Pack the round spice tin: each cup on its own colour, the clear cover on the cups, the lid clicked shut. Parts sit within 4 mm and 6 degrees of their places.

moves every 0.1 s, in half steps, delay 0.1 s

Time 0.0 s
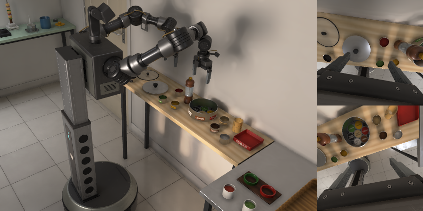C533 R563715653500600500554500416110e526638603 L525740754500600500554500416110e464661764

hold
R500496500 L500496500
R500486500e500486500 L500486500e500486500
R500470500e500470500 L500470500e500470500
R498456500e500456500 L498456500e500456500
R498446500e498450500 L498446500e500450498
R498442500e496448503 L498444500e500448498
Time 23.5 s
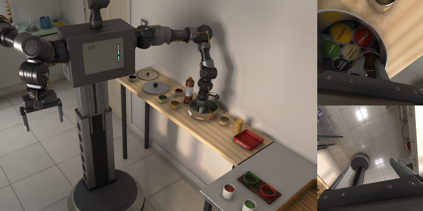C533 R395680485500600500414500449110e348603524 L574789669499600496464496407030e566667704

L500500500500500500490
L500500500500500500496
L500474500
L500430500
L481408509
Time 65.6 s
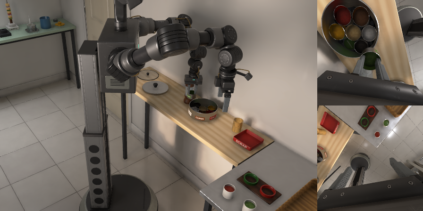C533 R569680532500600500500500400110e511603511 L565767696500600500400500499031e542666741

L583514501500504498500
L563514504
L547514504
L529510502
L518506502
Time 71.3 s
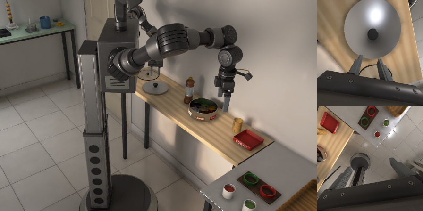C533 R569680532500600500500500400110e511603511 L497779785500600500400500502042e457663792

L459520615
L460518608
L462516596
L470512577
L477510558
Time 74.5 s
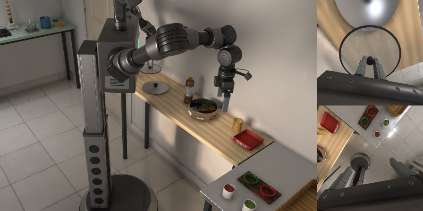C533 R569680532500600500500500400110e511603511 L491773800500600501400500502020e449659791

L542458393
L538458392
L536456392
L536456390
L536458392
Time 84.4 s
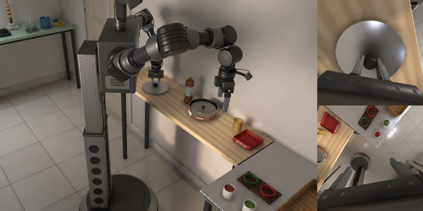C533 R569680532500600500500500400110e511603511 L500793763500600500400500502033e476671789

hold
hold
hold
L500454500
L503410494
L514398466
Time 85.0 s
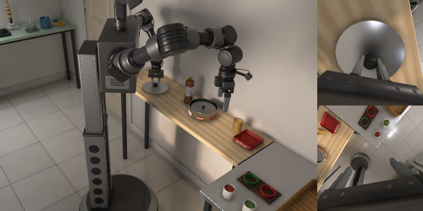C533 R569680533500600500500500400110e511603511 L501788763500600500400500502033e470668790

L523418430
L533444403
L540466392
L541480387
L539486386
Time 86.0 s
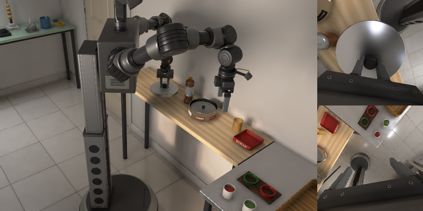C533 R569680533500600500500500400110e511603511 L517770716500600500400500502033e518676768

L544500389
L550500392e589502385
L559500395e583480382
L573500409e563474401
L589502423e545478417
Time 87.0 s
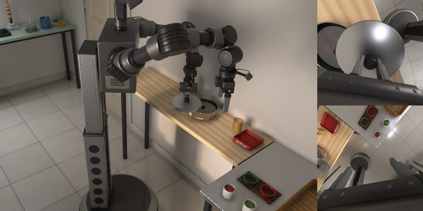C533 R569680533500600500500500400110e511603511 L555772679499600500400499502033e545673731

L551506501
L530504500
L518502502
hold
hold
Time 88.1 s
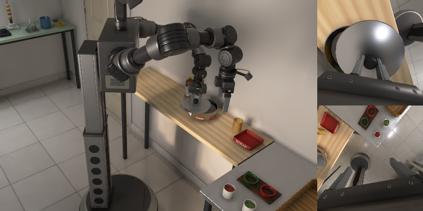C533 R569680532500600500500500400110e511603511 L568773680500600500400500502033e546673728

L571510517
L546516510
L519516506
L502516500
L498518500
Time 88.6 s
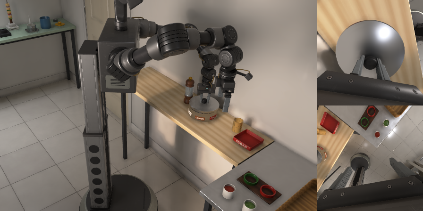C533 R569680532500600500500500400110e511603511 L579775683500600500400500502033e547675725

L498516500
L500512500
L500506500
hold
hold
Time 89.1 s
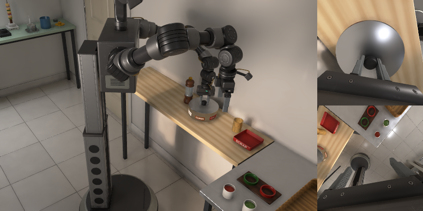C533 R569680533500600500500500400110e511603511 L579779683500600500400500502033e547677724

L500508498e501500496
L500516500e501504494
L500524500
L500530500
L500534500
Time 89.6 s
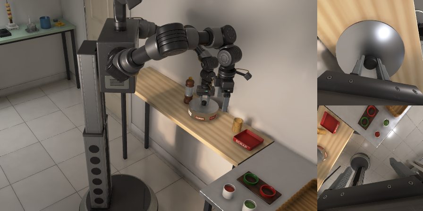C533 R568680532500600500500500400110e511603511 L579779683500600500400500502033e547677723

L500534498
hold
hold
L500518500
L500506500
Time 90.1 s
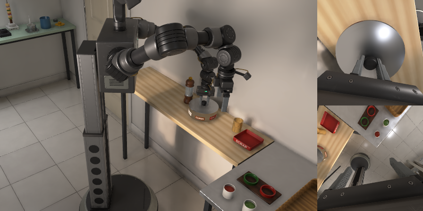C533 R568680532500600500500500400110e511603511 L579779683500600500400500502033e547677723

L500498500
L500494498
hold
hold
hold
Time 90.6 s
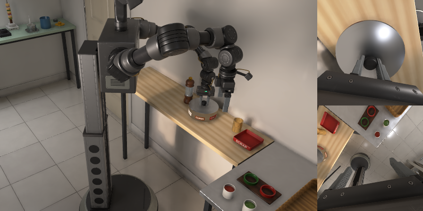C533 R569680533500600500500500400110e511603511 L579779683500600500400500502033e547677724

hold
L500494498500500500521
hold
hold
hold
L498494502
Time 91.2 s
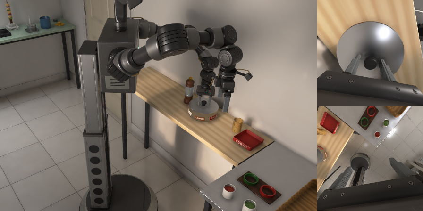C533 R569680532500600500500500400110e511603511 L579778683500600500400500502054e547676724

L500456502
L496414503
L476400503
L448410507500500500526e492438543
L425432512
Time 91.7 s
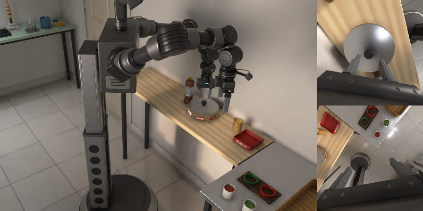C533 R569680532500600500500500400110e511603511 L575761684501600500400501502056e546665730

L415446513
L415464513e485474540
Re500502500 L425474512e489464526
L439486510e492470517
L454490506
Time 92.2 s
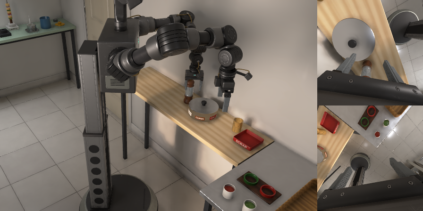C533 R569680533500600500500500400110e511603511 L556752686501600500400501502080e543657739

L468494504
L482498502
L492500501
hold
hold
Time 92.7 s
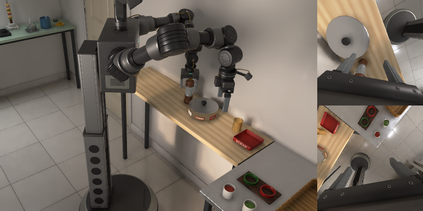C533 R569680533500600500500500400110e511603511 L552751687501600500400501502080e542656740

hold
hold
hold
hold
hold
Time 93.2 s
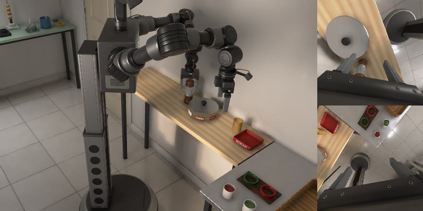C533 R569680532500600500500500400110e511603511 L552751687500600500400500502080e542656740

hold
hold
hold
hold
hold
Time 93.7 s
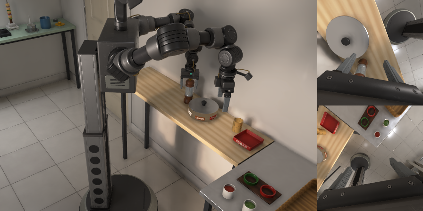C533 R569680532500600500500500400110e511603511 L552751687500600500400500502080e542656740

done
